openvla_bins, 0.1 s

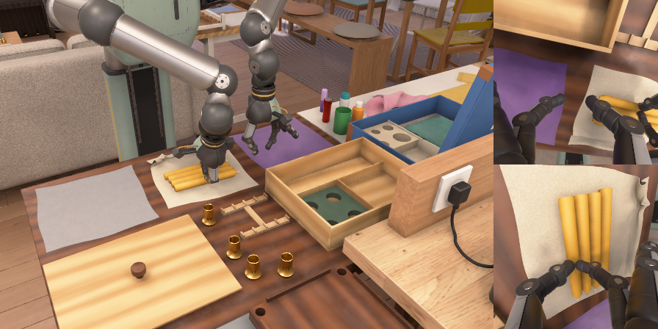R -107 23 1174, -17 55 82, -37 -80 46, 0, tips 0 -10 143, 23 91 139, 0 7 144, -23 89 139. L 41 -48 1191, -1 84 55, -79 33 -51, 28, tips 0 23 145, 23 -102 129, 0 -22 147, -23 -103 129. Base. Camera 1505, 0 -84 -55

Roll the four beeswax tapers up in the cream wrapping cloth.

128 127 127 128 128 128 9 128 127 129 128 132 125 128 130 130 128 134 123 128 128 128 128 128 128 56 128 128 128 128 128 128 128 128 128 128 128 128 128 128 128
